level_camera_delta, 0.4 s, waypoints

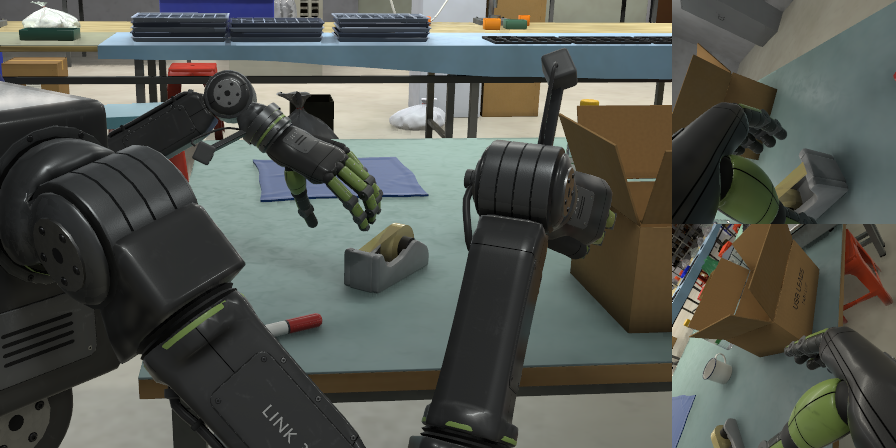R 202 240 881, -24 23 94, 94 28 17, 96, tips 15 -12 123, 21 106 124, 4 106 125, -13 107 122, -28 104 102. L 5 367 1198, 39 90 20, -76 19 63, 82, tips 15 2 125, 21 -95 125, 4 -95 125, -13 -95 122, -27 -97 106. Camera 1220, 0 30 95, 100 -1 0

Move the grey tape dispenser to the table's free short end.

R500500500500500500500 L529489558499490498501t500501500i500500500m500500500r500499500l500500500
